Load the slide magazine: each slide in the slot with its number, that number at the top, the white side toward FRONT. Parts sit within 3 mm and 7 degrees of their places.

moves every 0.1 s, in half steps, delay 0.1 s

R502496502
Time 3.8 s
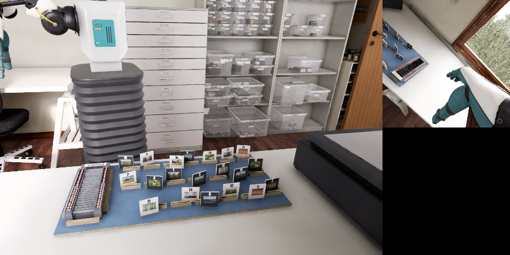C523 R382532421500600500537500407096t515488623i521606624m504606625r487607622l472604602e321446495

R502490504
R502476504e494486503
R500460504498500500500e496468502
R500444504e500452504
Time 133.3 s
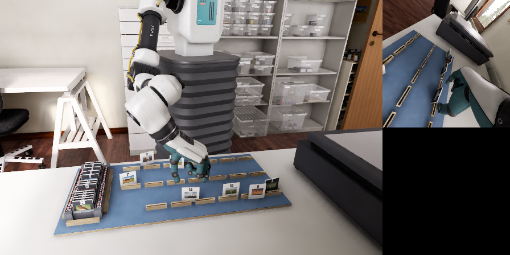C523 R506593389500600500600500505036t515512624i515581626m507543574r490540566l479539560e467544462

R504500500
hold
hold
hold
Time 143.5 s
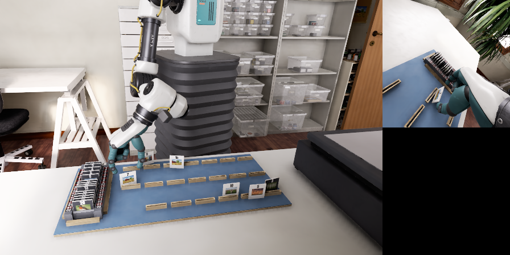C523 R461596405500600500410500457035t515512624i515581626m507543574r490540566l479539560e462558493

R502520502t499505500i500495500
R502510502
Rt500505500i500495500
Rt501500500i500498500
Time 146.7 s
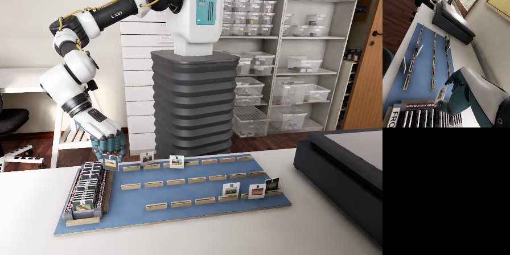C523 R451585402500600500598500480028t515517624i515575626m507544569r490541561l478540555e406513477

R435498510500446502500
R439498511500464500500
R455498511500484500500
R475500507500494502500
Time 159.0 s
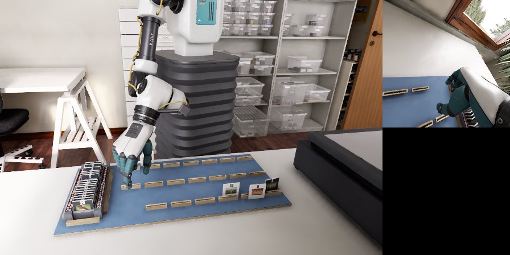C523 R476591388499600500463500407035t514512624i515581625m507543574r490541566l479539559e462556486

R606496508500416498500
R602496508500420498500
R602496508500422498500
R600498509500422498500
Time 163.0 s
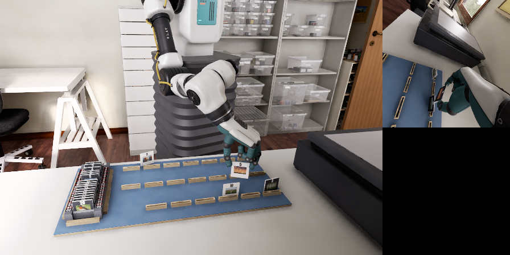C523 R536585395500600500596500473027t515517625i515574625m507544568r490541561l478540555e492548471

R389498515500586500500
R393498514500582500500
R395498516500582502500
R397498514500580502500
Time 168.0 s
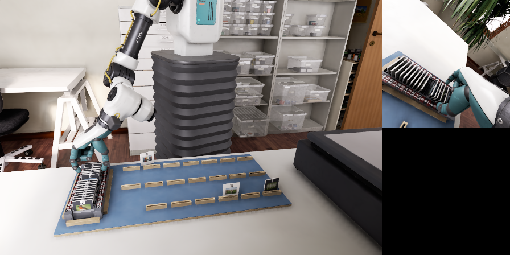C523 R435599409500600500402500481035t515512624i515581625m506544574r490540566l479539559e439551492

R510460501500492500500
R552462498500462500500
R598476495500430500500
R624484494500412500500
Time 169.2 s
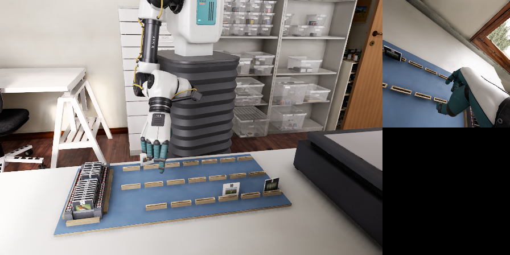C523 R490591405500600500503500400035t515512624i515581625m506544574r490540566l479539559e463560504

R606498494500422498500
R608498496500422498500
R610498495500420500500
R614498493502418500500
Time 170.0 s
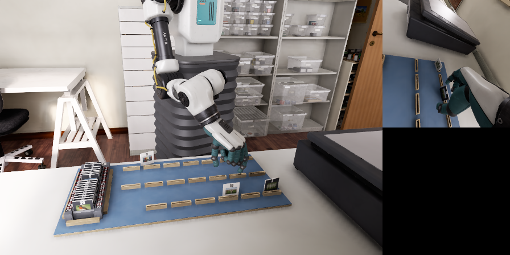C523 R535591402500600500593500463035t515512624i515581625m506544574r490540566l479539559e487556485

R606496496500422500500
R594498497500430500500
R580498497500440498500
R558500499500456498500
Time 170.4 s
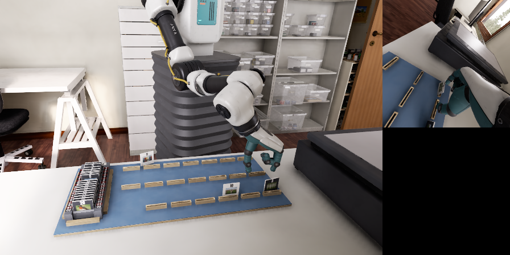C523 R557591400500600500599500516035t515512624i515581625m506544574r490540566l479539559e504542468

R534502502500472500500
R516506502498488500500
R508506501
R506506501
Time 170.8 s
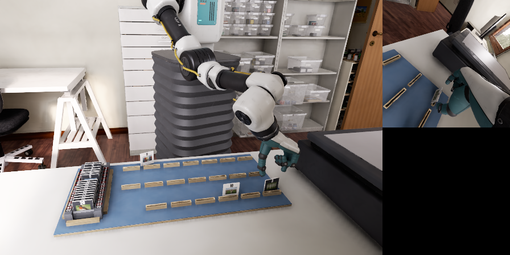C523 R564593400500600500594500533035t515512624i515581625m506544574r490540566l479539559e511531460

R504502500500500500500
hold
R500498502
R500498504
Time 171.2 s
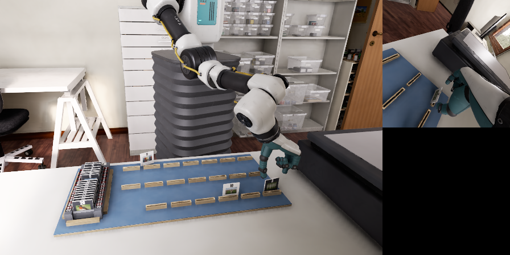C523 R564594400500600500594500534035t515512624i515581625m506544574r490540566l479539559e511530459

hold
hold
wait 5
R498514504
R498530504
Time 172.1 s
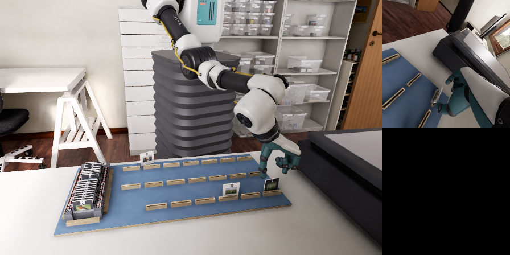C523 R564594400500600500594500534035t515512624i515581625m506544574r490540566l479539559e511530459

R498532504
R498520502t500505500i500495500
R500508502
R500500502i500495500
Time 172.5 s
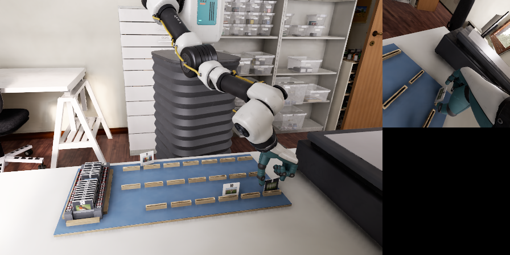C523 R564600400500600500594500534032t515514624i515578625m506544574r490540566l479539559e512528458

Rt500504500i500497500
Rt500502500m500500499
Rt500503500i500497500m500500497r500500498l500500498
R500494504t500504500i500496500r500500497
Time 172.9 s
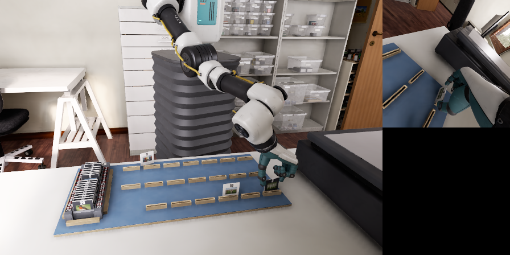C523 R564601400500600500594500534028t515517624i515576625m506544574r490540566l479539559e512528457

R500478504i500496500m500500497l500500497
R496460502t500505500i500495500m500500497r500500497
R476444505t500505499r500501498l500501498
R449440508m500500498
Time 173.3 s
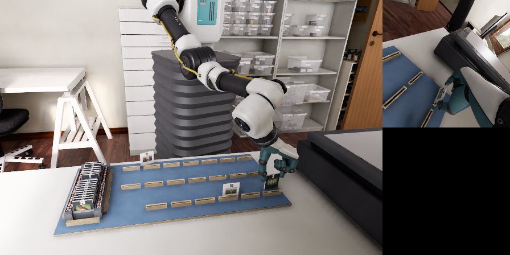C523 R563595400500600500594500534027t515517625i515575626m506544570r490540562l478539556e511530459

R413450510500502500500r500501499
R387464511
R373478515502502500500
R371484515
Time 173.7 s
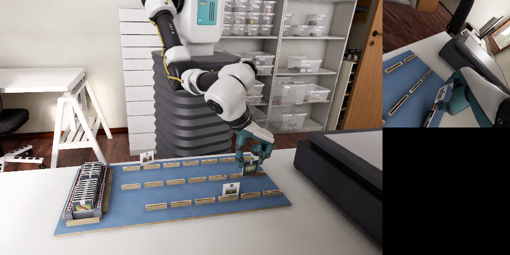C523 R544586402500600499595500533027t515518624i515575626m506544568r490541561l478540555e500542465

R371490515502502500500
R371492515
R371494515500504502500
R371496515
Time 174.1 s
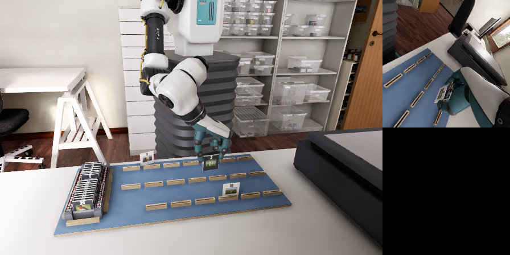C523 R517585405500600500595500531027t515518624i515575626m506544568r490541561l478540555e476549468

R371498515500504500500
R371496515502504500500
R373496515502504500500
R371496513500504500500
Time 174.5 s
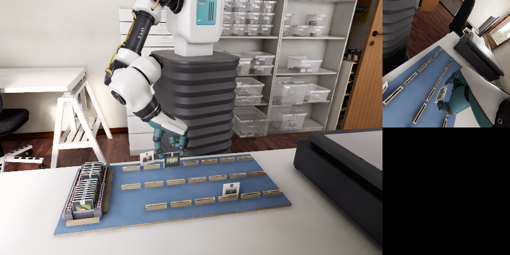C523 R490585407500600500596500528027t515518624i515575626m506544568r490541561l478540555e446546471

R371498513500506500500
R373498513500506500500
R371498515500506500500
R373496515500506500500
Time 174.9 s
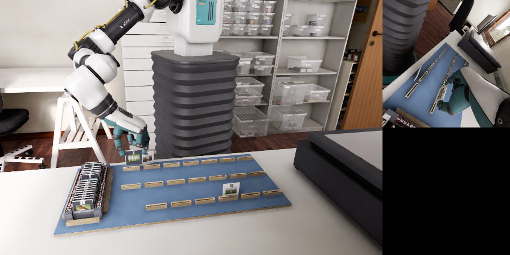C523 R463585410500600500597500524027t515518624i515575626m506544568r490541561l478540555e419529475

R381496512500506500500
R392496510500506500500
R421496509
R448498506502504502500
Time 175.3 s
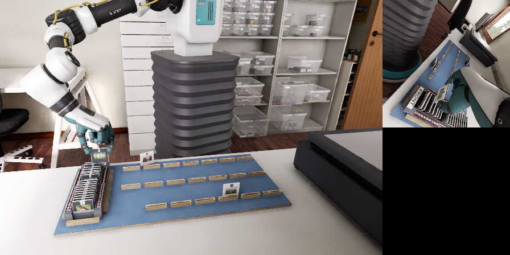C523 R438585412500600500598500520027t515518624i515575626m506544568r490541561l478540555e404507476

R478502503
R496504502
R504504502
R504502500
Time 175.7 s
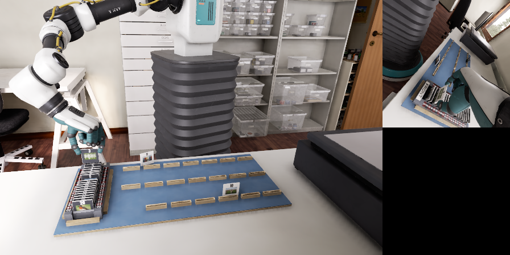C523 R434586413500600500598500519027t515518624i515575626m506544568r490541561l478540555e403504476

hold
hold
Rt499504500i501495499
hold
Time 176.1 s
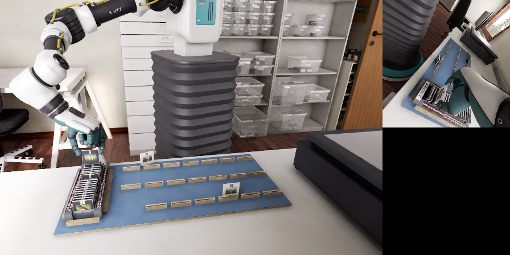C523 R434587412500600501598500519027t515518624i515575626m506544568r490541561l478540555e404506476

hold
hold
hold
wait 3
R504512502
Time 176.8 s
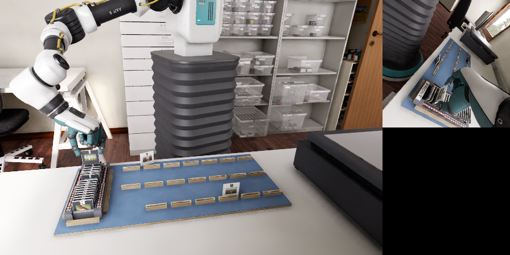C523 R434587412500600501598500519027t514517625i515575625m506544568r490541561l478540555e404506476

R504528502500502498500t501506499
R504536502
R502536502500500500500
R504534502
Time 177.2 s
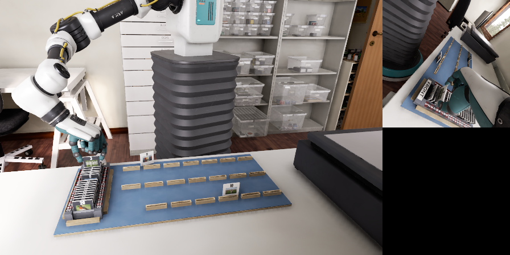C523 R434593412501600501598499518027t514518624i515575625m506544568r490541561l478540555e406512477

R504532502
R502524502
R502512502
R500502502
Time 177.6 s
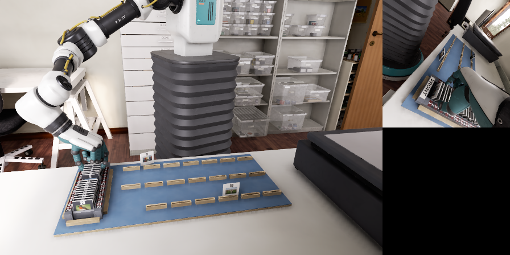C523 R435599412501600501598499518027t514518624i515575625m506544568r490541561l478540555e411520477

hold
R502498502
hold
hold
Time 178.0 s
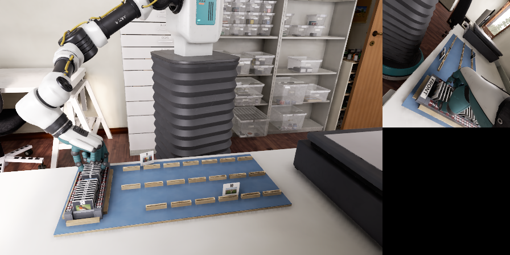C523 R435600412501600501598499519027t514518624i515575625m506544568r490541561l478540555e411521477

hold
R502496502t501503500i500496500
R502494502t500501500i500499500
R500492502t500499500i500501500
R500486502t500497500i500503500
R500472502t500495500i500505500
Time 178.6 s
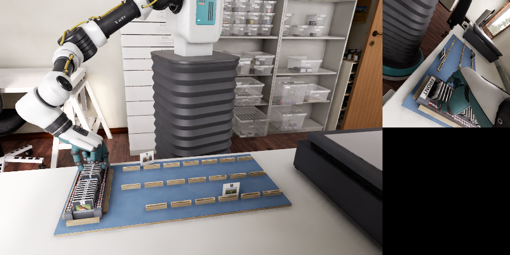C523 R435599412501600501598499519029t515516624i515576625m506544568r490541561l478540555e411521477

R509460505500498500500t500496500i500504500
R543460527500488500500m500500503r500500502l500500502
R581470553500478500500m500500504l501499503
R605482570500472500500m500500504
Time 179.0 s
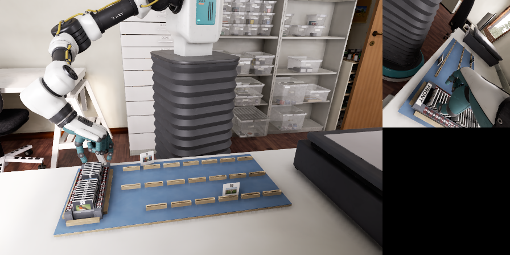C523 R440592416500600501597499524035t514512624i515581625m506544570r490541562l478540556e407514478

R613490573500470500500m500500503r500500502l501499502
R607498570500470500500l500500502
R596500563500474500500r500500502
R572502544500480500500m500500501r500499501l500500501
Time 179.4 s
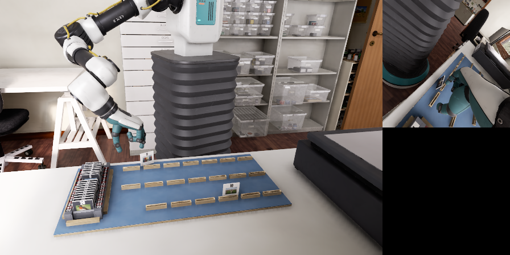C523 R462591430500600500590500544035t514512624i515581625m506544574r490541564l479539559e406517483

R545504527500488500500r500499501
R524508513500494500500
R513508505r500500501
R506506499
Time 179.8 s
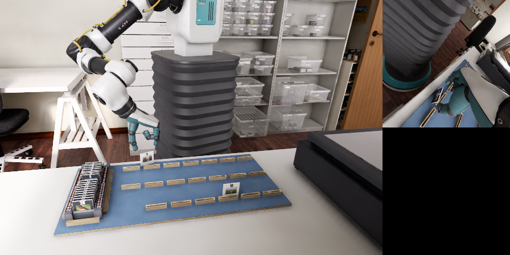C523 R470593436500600500586500551035t515512624i515581625m506544574r490540565l479539560e412528487

R504504500
hold
R502498500
hold
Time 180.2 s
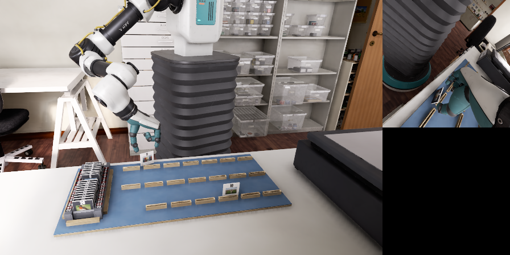C523 R471594435500600500586500551035t515512624i515581625m506544574r490541566l479539560e414531488

hold
hold
hold
R502498500
hold
hold
R502498500
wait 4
R502514502
R502530502
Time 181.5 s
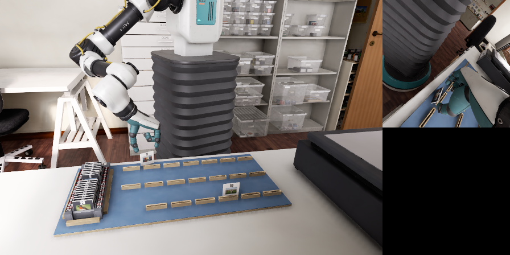C523 R471594435500600500586500551035t515512624i515581625m506544574r490541566l479539560e414531487

R502532502
R502522500t500505500i500495500
R502510502
R502502502t500505500i500495500
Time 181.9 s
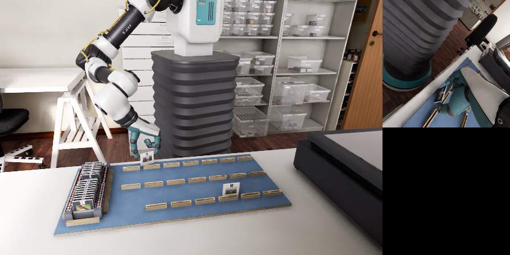C523 R471600435500600500586500551034t515513624i515580625m506544574r490541566l479539560e418536489

Rt500504500i500497500
Ri500496500m500500499r500500499l500500499
Rm500500497r500500497l500500498
R502494500t501504499i501494499l500500497
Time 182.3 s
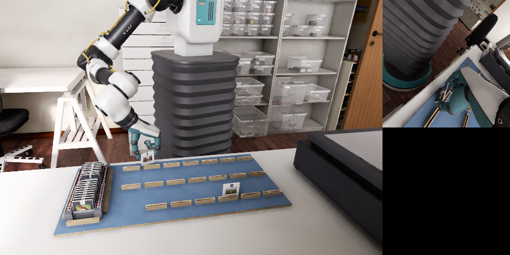C523 R471601435500600500586500551028t515517625i515576626m506543574r490541566l479539560e419537490

R502478500t501505499m500500497r500500497
R502460498500504500500m500500497r499500497l501501498
R508444485500524500500
R515436470500548500500t500505500i500496500m500500498r500501499l500501499
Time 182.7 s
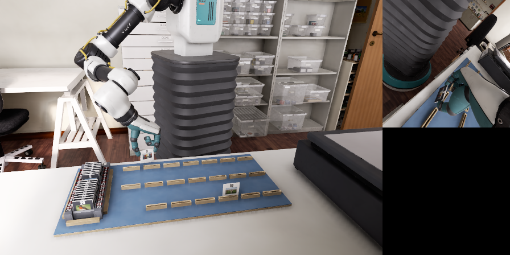C523 R471597435500600500587500550027t515517624i516574625m506544570r490541562l479539557e416533489

R516450462500566500500
R517468458500576498500
R514482460500574498500
R510486463500570498500
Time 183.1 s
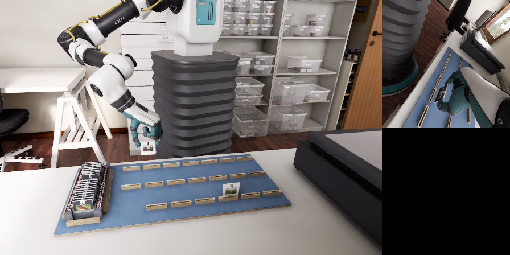C523 R473587428500600500600500510027t515517625i515575626m506544568r490541561l478540555e406519485

R506492465498564500500
R503494470498560500500
R501494472500560500500
R497496472500562500500
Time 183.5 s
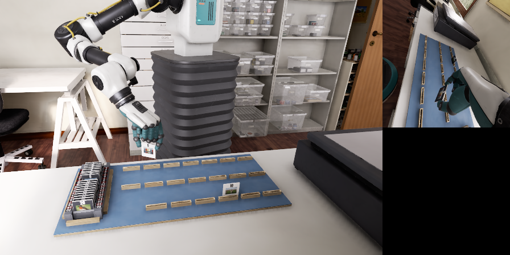C523 R474585420500600500593500463027t515517625i515575626m506544568r490541561l478540555e404517488

R495496470498566500500
R490496469498572500500
R486498467500580502500
R480498466500588502500
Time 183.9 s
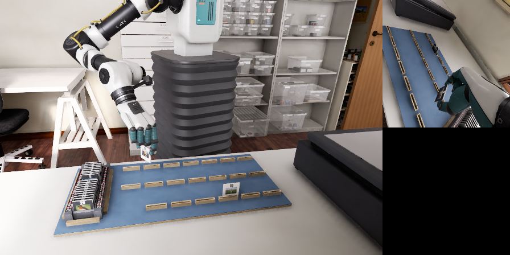C523 R473585414501600500567500426027t515517625i515575626m506544568r490541561l478540555e408527495

R472498467500592502500
R466500468500594502500
R460500470500594502500
R455500473500592502500
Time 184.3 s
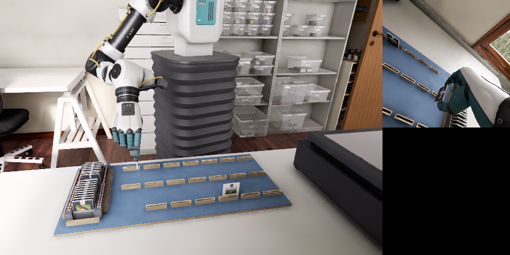C523 R467585407501600500509500400027t515517625i515575626m506544568r490541561l478540555e424544501

R449500476500592502500
R443500478500592502500
R437498481502594502500
R434498484502592502500
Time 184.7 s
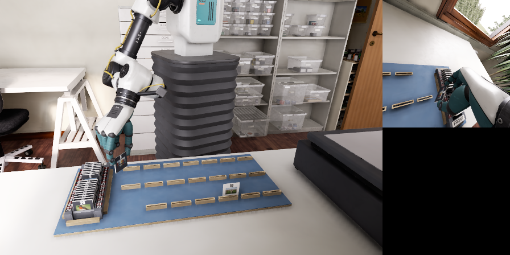C523 R456585402501600499446500416027t515517625i515575626m506544568r490541561l478540555e438551496

R432498486502588502500
R434498489500580502500
R447498494500562502500
R466500498502540500500
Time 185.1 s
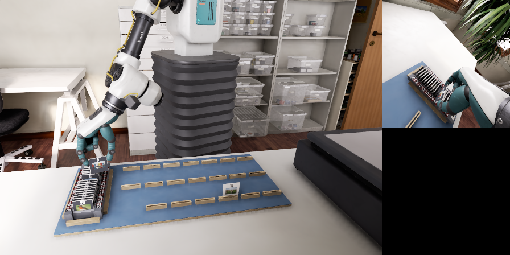C523 R442585398500600500407500463027t515517625i515575626m506544568r490541561l478540555e442550485

R480502502502520500500
R493504505
R498504504
R500502504
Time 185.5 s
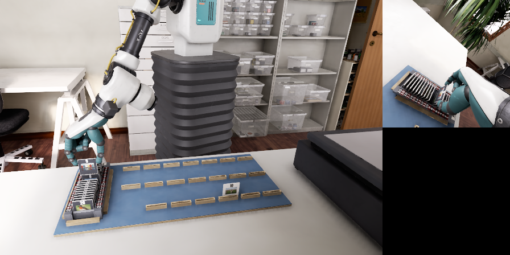C523 R437586398500600500402500481027t515517625i515575626m506544568r490541561l478540555e442549481

R500500502
hold
hold
hold
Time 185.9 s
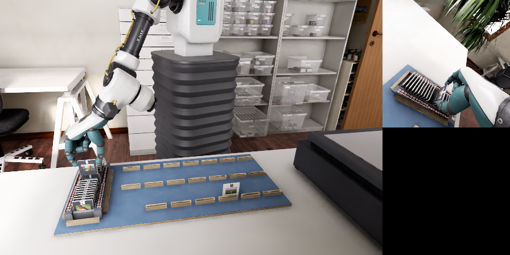C523 R437587398500600500402500481027t515517625i515575626m506544568r490541561l478540555e442549481

R500512504
R501528506
R500538504
R500536502
R502534502
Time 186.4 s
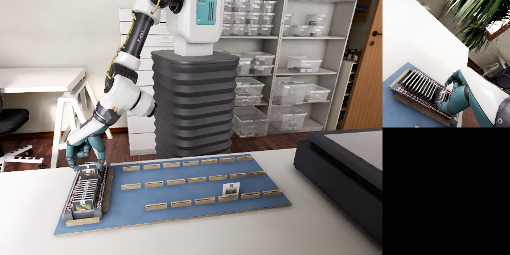C523 R437592399500600500402500481027t515517625i515575626m506544568r490541561l478540555e444550483

R502532502
R502524502498500500500
R502512502
R500504502
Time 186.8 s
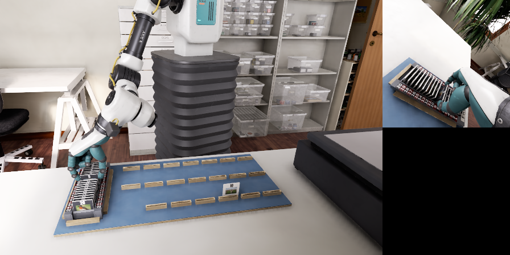C523 R437599399500600500402500481027t515517625i515575626m506544568r490541561l478540555e446551484

hold
hold
hold
R502496500t499502500i500497500
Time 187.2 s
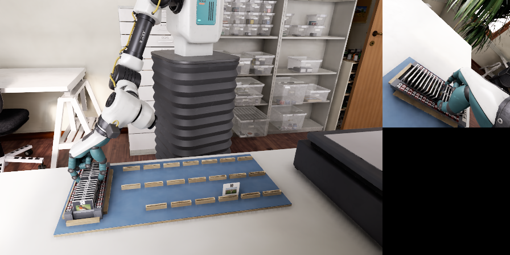C523 R437600399500600500402500481027t515517625i515575626m506544568r490541561l478540555e446552484

R502494500t500501500i500500501
R502492502t500498500i500502500
R502486502t500496500i500504500
R502472502500498500500t500494500i500506499m500500502r500500501l500500501
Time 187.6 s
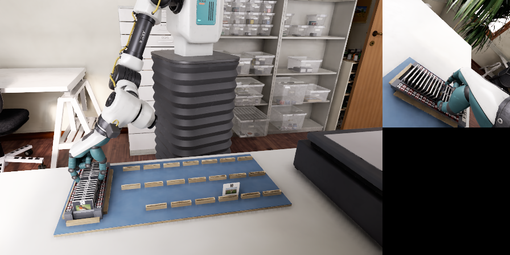C523 R437599399500600500402500481029t515516625i515576626m506544568r490541561l478540555e446551484

R510458501500490500500t500497500m500500504r500500502l500500502
R544464499500460500500i500502500m500500504
R580474497500428500500m500500503r500500502l500500502
R600486498500410500500m500500502r500500502
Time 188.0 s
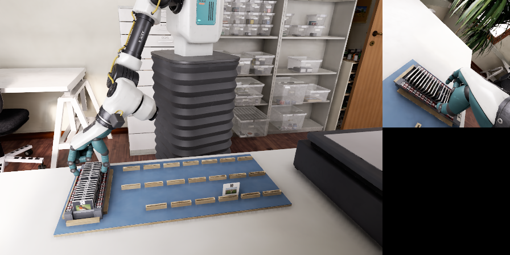C523 R440593399500600500405500469036t514512625i515582626m506543572r490541563l478540557e444551485

R604490496500406500500
R602494496500406500500m500500501r500499501
R602496496500406500500r500499501l501499501
R598498497500408498500
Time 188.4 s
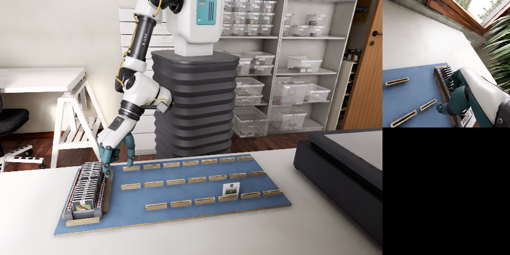C523 R461591398500600501444501417036t515512625i515581626m506543574r490541565l478540558e449555494

R596498495500412498500r500500501
R592498495500414498500
R590496496498418498500
R586496496500422498500
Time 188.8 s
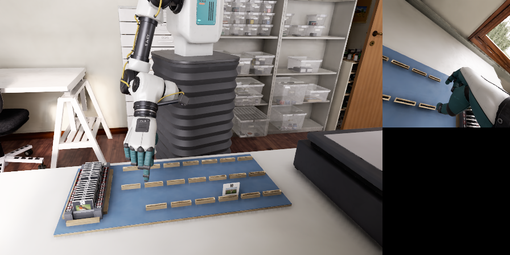C523 R480591397499600501504501400036t515512625i515581626m506543574r490540566l479539559e453557495

R586498496500422498500
R586498496500422498500
R586498496500422498500
R586498498502422500500
